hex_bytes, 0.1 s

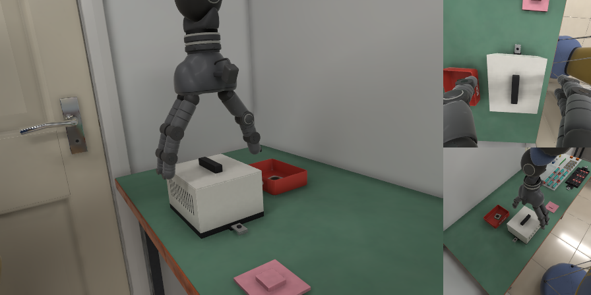R -28 153 539, 0 100 0, -87 0 -49, 152, tips 0 -92 176, 15 91 178, -15 91 178. Camera 277, -2 25 97, 100 8 0

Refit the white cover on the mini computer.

88881271680080080000080080280C800800800800800800
